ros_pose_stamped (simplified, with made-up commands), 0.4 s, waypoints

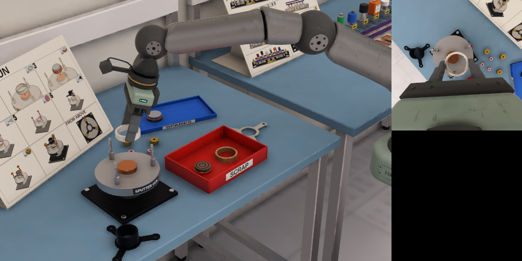R 678 -405 1034, 26 -16 -95, -51 -86 0, 57. Base. Camera 1445 669 1810, -58 -63 -51, -73 68 -2
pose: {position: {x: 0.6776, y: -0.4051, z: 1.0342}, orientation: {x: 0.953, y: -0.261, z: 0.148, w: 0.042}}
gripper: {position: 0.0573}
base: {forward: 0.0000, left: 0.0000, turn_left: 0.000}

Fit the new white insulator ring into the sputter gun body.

pose: {position: {x: 0.6947, y: -0.3959, z: 0.9851}, orientation: {x: 0.954, y: -0.254, z: 0.152, w: 0.039}}
gripper: {position: 0.0473}
